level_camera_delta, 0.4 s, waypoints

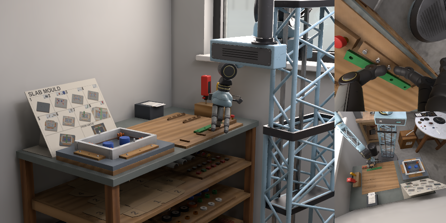R 237 652 2486, -17 99 1, 1 1 -100, 15, tips 0 -20 158, 30 125 157, 0 18 160, -30 125 157. Base. Camera 1543, 0 23 97, 100 1 0

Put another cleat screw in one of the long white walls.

R500500500500499499490t500505500i500500500m500495500r500499501 B500500500
